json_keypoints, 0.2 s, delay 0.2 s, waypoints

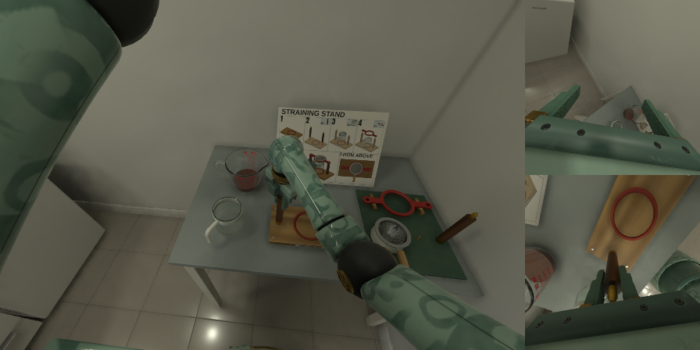R 515 -12 142, 0 0 -100, -75 -66 0, 24. L 309 456 572, 68 28 -67, 64 -67 37, 110. Base. Head 6 47. Camera 123 8 684, 68 7 -73, 10 -100 0
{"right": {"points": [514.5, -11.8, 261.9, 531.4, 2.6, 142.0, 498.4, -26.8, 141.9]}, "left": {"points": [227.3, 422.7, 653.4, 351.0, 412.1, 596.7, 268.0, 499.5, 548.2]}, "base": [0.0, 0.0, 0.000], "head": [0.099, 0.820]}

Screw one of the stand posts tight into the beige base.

{"right": {"points": [514.2, -12.6, 260.5, 531.3, -7.9, 140.6, 497.8, -16.0, 140.5]}, "left": {"points": [227.2, 422.4, 653.1, 351.0, 411.8, 596.6, 268.0, 499.3, 547.9]}}
